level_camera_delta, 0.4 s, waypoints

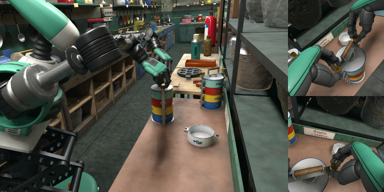R 65 297 847, 18 95 26, 81 0 -58, 11, tips 12 33 123, 24 59 125, 6 60 125, -10 41 58, -22 41 52. L 65 298 978, -20 95 -23, -77 0 64, 10, tips 18 -36 124, 24 -62 125, 5 -60 124, -10 -41 57, -21 -41 52. Base. Camera 507, -2 38 92, 100 6 0

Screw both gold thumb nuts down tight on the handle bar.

R498499501499559500489t508522492i497488495m500488495r500501498l500500499 L500499499499527500490t496476489i497513495m501510496r499499499l500499499 B500500500
